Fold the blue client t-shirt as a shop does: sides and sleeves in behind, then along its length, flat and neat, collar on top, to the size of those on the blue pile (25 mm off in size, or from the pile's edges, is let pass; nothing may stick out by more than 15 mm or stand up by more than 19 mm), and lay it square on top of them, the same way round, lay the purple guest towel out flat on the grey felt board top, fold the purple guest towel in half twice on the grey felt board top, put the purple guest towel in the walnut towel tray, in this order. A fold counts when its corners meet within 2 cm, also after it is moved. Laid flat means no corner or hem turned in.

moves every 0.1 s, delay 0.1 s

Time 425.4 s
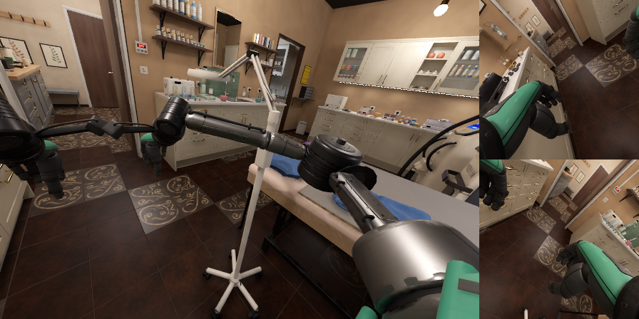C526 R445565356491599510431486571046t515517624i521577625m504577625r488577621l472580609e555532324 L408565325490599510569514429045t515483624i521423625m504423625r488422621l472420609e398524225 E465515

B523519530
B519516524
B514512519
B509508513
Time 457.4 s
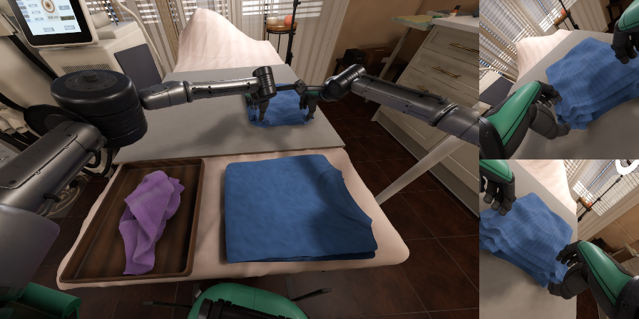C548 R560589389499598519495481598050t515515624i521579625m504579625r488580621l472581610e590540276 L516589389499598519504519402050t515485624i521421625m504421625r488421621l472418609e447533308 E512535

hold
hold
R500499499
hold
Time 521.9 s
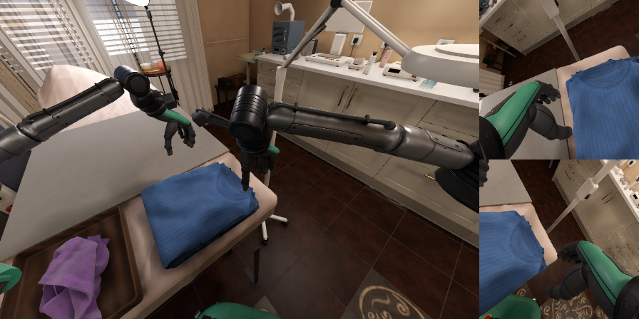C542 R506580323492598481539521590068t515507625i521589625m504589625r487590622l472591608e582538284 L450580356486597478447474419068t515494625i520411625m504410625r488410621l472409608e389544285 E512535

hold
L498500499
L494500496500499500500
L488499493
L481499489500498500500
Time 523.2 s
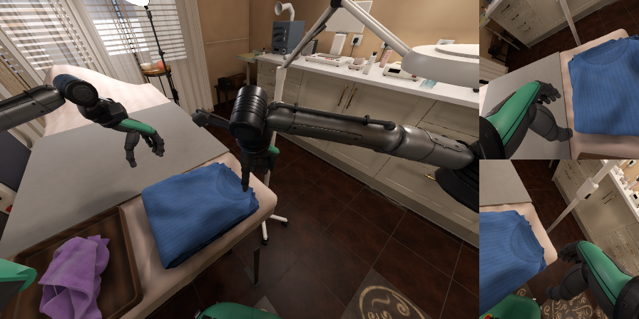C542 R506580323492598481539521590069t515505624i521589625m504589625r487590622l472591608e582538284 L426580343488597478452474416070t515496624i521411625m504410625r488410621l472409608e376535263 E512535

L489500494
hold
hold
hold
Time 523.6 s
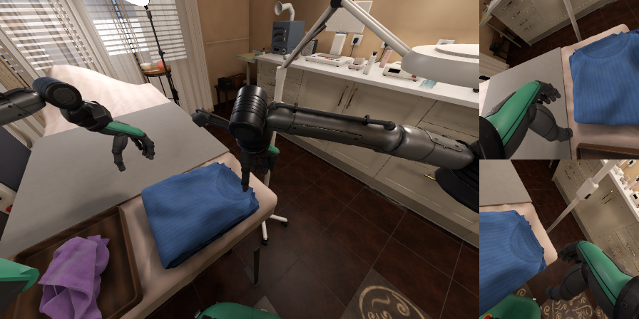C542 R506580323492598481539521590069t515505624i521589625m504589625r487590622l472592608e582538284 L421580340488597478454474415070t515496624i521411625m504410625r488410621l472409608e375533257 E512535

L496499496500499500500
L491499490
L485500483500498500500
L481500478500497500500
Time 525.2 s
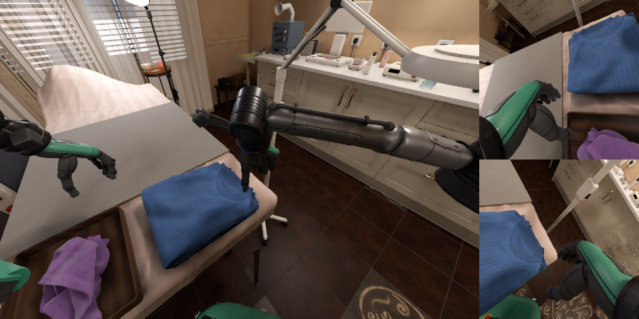C542 R506581323492598481539521590069t515505624i521589625m504589625r487590622l472591608e582538284 L402580320490597476461474411070t515496624i521411625m504410625r488410621l472409608e374522230 E512535

L513509508502504498500
L516511512503506498500t500502500i500498500m500498500r500498500l500499500
L521515515504508498500m500499500
L524517516505509497500t500502500i500498500m500498500r500498500l500498499
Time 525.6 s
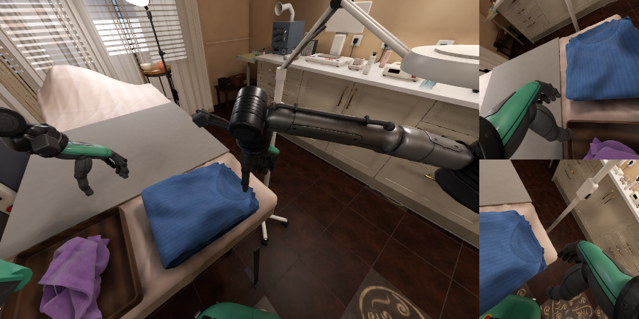C542 R506581323492598481539521590069t515505624i521589625m504589625r487590622l472592608e582538284 L408585324490598480455478414073t515497624i521409625m504409625r488409621l472408608e374523234 E512535

L525518516505509497500
L524518516505510496500t500502500i500498500m500498500r500498500l500497499
L523519516506511496500
L522518515507512496500t500502500i500498500m500498500r500498500l500496499
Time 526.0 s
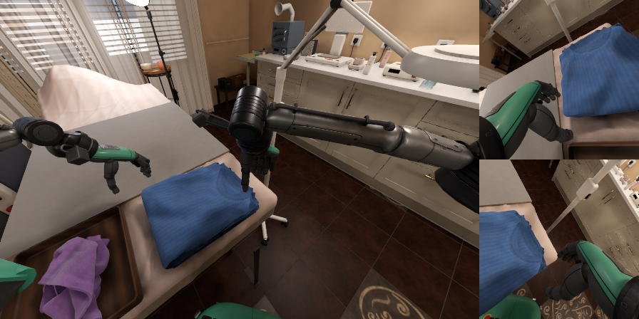C542 R506581323492598481539521590069t515505624i521589625m504589625r487590622l472591608e582538284 L418592332493599488442486420077t515499624i521407625m504407625r488407621l473407608e373527242 E512535

L520519513507511496500
L518520512506510496500
L516521511504509496500
L514519510504507496500
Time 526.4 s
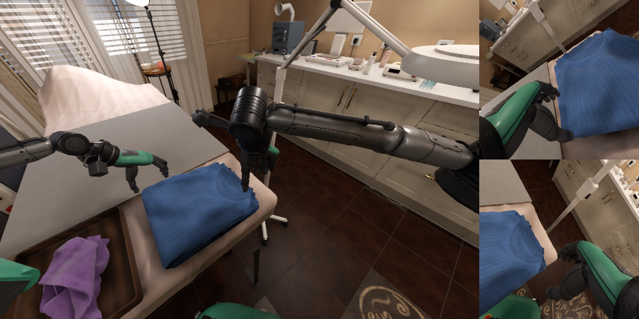C542 R506581323492598481539521590069t515505624i521589625m504589625r487590622l472592608e582538284 L426601338497600497430496429080t515501624i521406625m504406625r488405621l473406607e373531249 E512535

L509515507503505497500
L505510504503504498500
hold
L500501500501501499500
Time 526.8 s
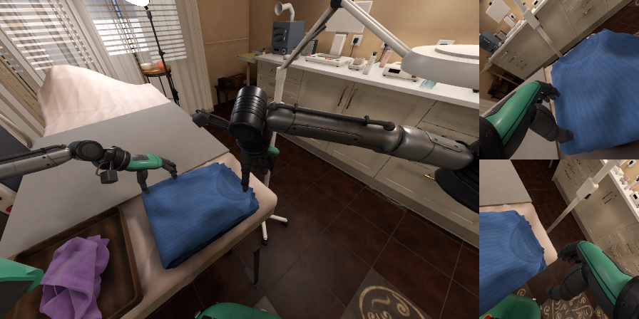C542 R506581323492598481539521590069t515505624i521589625m504589625r487590622l472592608e582538284 L430607340501600501425502434080t515501624i521406625m504406625r488405621l473406607e374534254 E512535

L500499500
hold
hold
L500502500
L500505499
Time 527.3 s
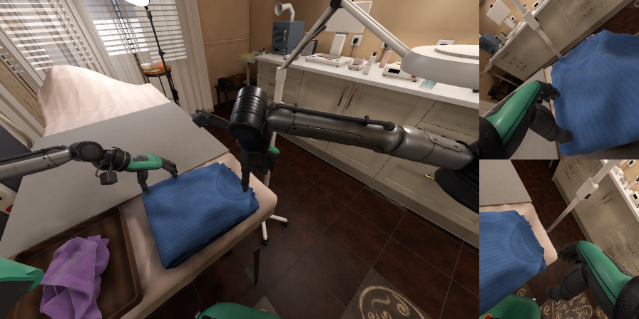C542 R506581323492598481539521590069t515505624i521589625m504589625r487590622l472591608e582538284 L430607341502600502424502435080t515501624i521406625m504406625r488405621l473406607e374534254 E512535

L500510499
L500513500
L500516500
L500518499
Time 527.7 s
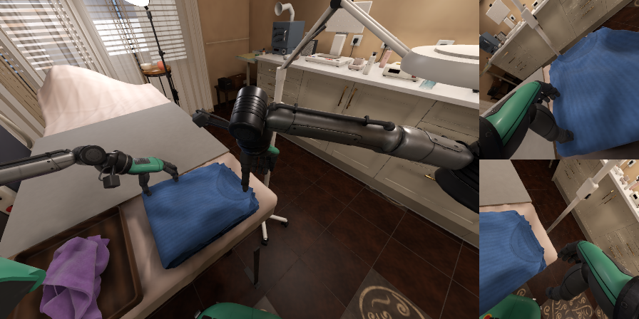C542 R506581323492598481539521590069t515505624i521589625m504589625r487590622l472591608e582538284 L430610341502600502424503435080t515501624i521406625m504406625r488405621l473406607e374535255 E512535

L500517499
L500514500
L500512500t501500500
L500509499
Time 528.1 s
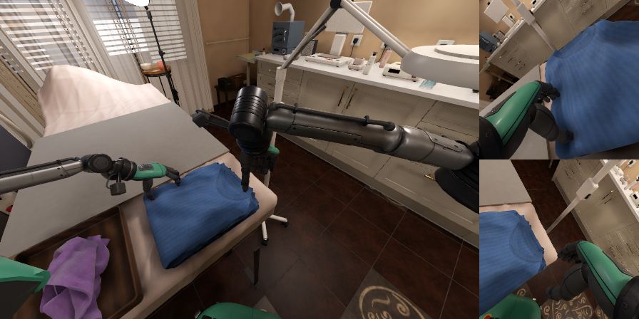C542 R506581323492598481539521590069t515505624i521589625m504589625r487590622l472592608e582538284 L430617341502600502424503435080t514501624i521406625m504405625r488405621l473406607e375536257 E512535

L500506499i501500500m501500500
hold
hold
hold
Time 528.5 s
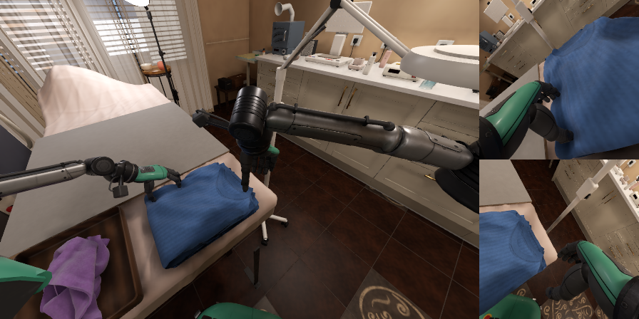C542 R506581323492598481539521590069t515505624i521589625m504589625r487590622l472592608e582538284 L430619341502600502424503435080t515501624i521406625m505406625r488405621l473406607e375537258 E512535

hold
L500497499
L500492499
L500484500i500499501m499500501
L500478500499500500500
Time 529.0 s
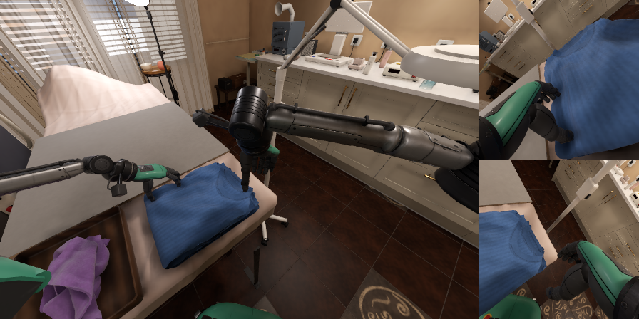C542 R506581323492598481539521590069t515505624i521589625m504589625r487590622l472591608e582538284 L430617340502600502424503435080t515501624i521406625m505405625r488405621l473406607e375536257 E512535

L500472500499499501500
L500470500498497502500i500501500
L499471501496493503500m500500499
L496472501493490505500i500500499
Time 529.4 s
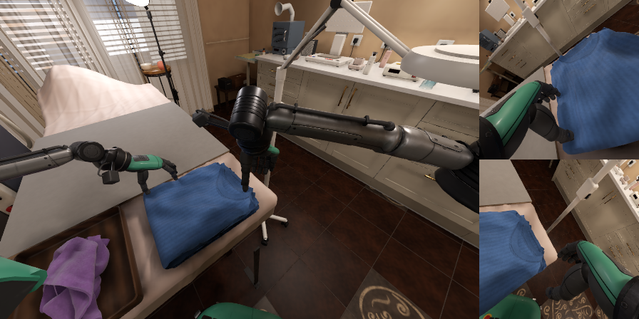C542 R506580323492598481539521590069t515505624i521589625m504589625r487590622l472592608e582538284 L430605340500600500426500432080t515501624i521406626m504406626r488405621l473406607e374534254 E512535

L492472501492488506500
L490470502492487507500
L489470502493488506500
L489470501493489506500
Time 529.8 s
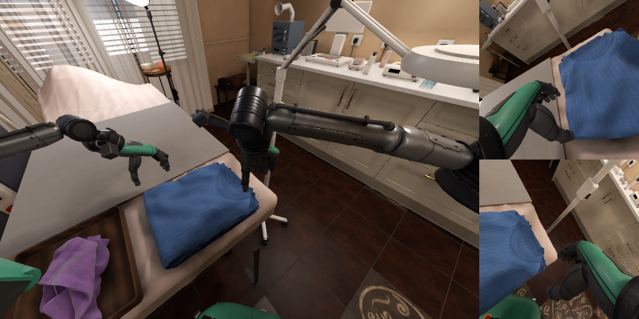C542 R506581323492598481539521590069t515505624i521589625m504589625r487590622l472592608e582538284 L426594340492599488440486421080t515501624i521405625m504406625r488405621l473406607e374533254 E512535

L490472501494491505500
L491476501495492504500
L493482501496494503500
L495488500497496502500
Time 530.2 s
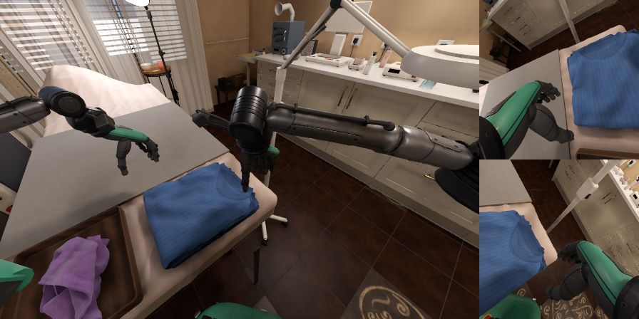C542 R506581323492598481539521590069t515505624i521589625m504589625r487590622l472591608e582538284 L422583340489597479452476416080t515501624i521405625m504406625r488405621l473406607e375533256 E512535

L497493500
hold
hold
hold
L500500500500498500500t500498500i499502500m500501500r500502500l499501500
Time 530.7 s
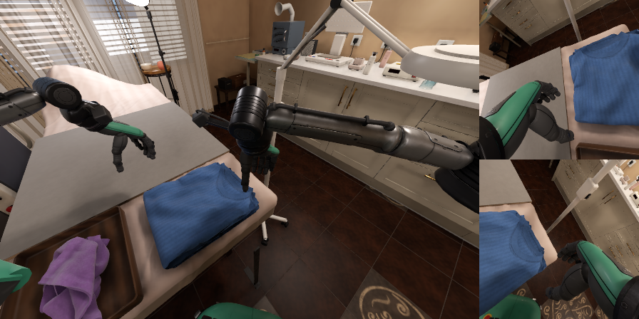C542 R506581323492598481539521590069t515505624i521589625m504589625r487590622l472591608e582538284 L421580340488597477454474415080t515501624i521405625m504406625r488405621l473406607e375533257 E512535

L500500500500495500500t500493501i499504501m500502501r500505500l500503501
L500500500500494501500t500495500i500505500m500505500
L500500500500494501500i500503500m500502500
Lt500501500i500500499m500501500
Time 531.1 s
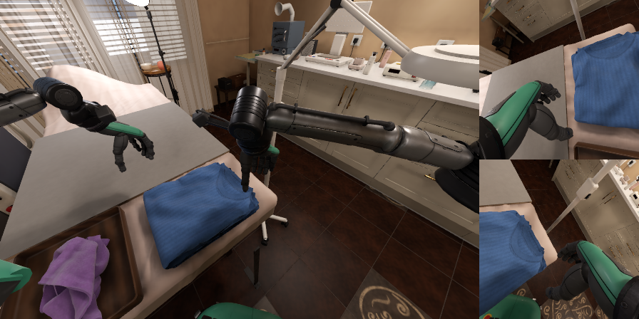C542 R506581323492598481539521590069t515505624i521589625m504589625r487590622l472591608e582538284 L421580341489597476460474412071t515495625i521410626m504409625r488410621l473411609e375533257 E512535

Lt500498500i500501500m500501500l499497499
Lt499500500i500501500
hold
Lt500501500
L497499496
L493499492
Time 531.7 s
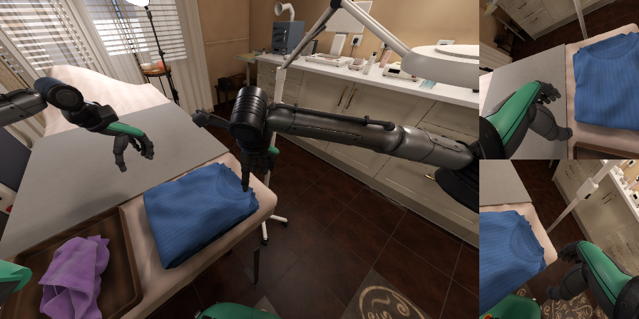C542 R506581323492598481539521590069t515505624i521589625m504589625r487590622l472591608e582538284 L421580340489597476462474411070t515495625i521411625m504410625r488410621l473410609e375533257 E512535

L489500486e495496481
L485500482
L481499478
R500499500 L479500475
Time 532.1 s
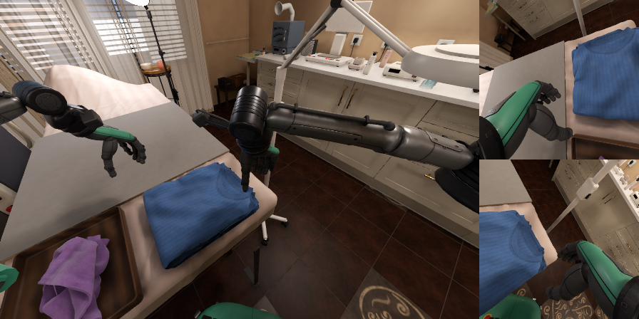C542 R506580323492598481539521590069t515505624i521589625m504589625r487590622l472591608e582538284 L415580334489597477462474411070t515495625i521411625m504410625r488410621l473410609e374531251 E512535

L480500476
L483500479
L487499484
L491499489
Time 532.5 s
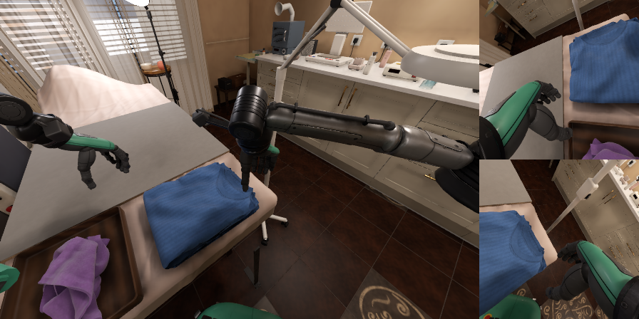C542 R506580323492598481539521590069t515505624i521589625m504589625r487590622l472591608e582538284 L408580325489597477462474411070t515495625i521411625m504410625r488410621l473410609e373527238 E512535

L495500495
hold
L500500500
hold
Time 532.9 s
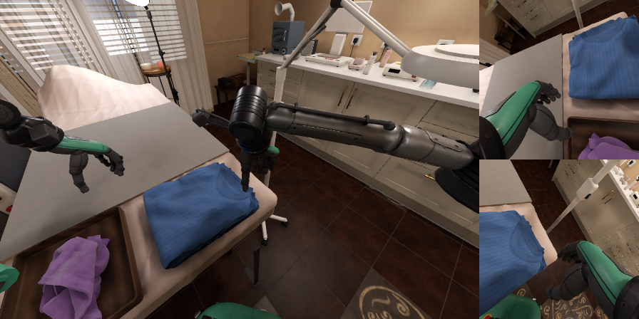C542 R506580323492598481539521590069t515505624i521589625m504589625r487590622l472592608e582538284 L406580323489597476462474411070t515495625i521411625m504410625r488410621l473410609e373526234 E512535

E502500
E516500
E542500
E576500
E609500
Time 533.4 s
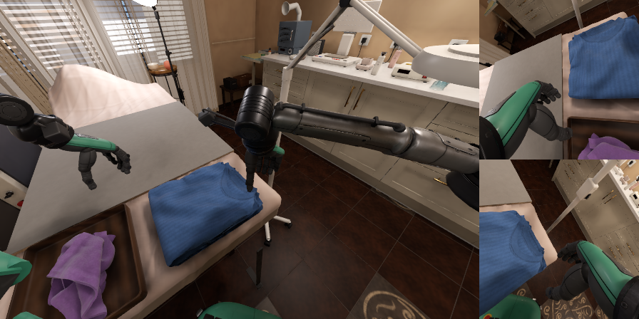C542 R511580322491598481543521588069t515505624i521589625m504589625r487590622l472592608e584538279 L411580328488597477457474414070t515495625i521411625m504410625r488410621l473410609e374526241 E515535

E634500
E648500
E649500
E638500
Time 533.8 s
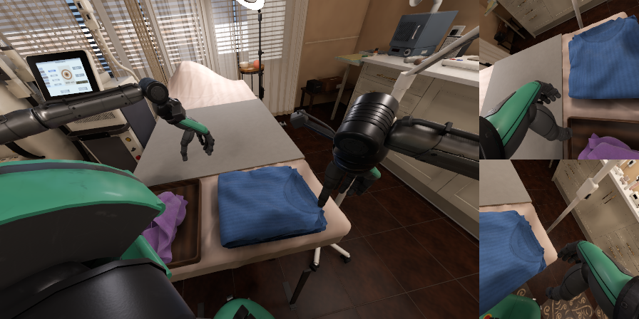C540 R554581306483598488580521556069t515505624i521589625m504589625r487590622l472592608e598539233 L469581359478597485421474445070t515495625i521411625m504410625r488410621l473410609e395526300 E544535

E615500
E582500
hold
hold
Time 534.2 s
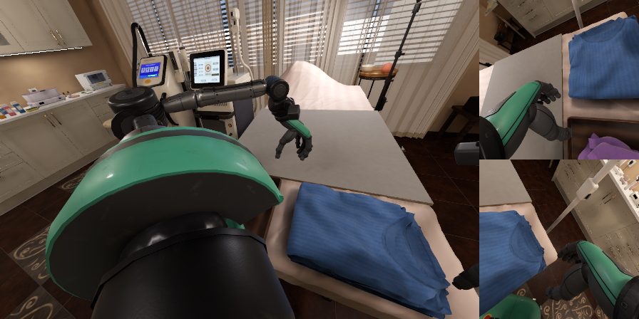C536 R585582269479598498597521509069t515505624i521589625m504589625r487590622l472592608e586540184 L538582357474596498404474492070t515495625i521411625m504410625r488410621l473410609e444528344 E574535

hold
hold
hold
hold
hold
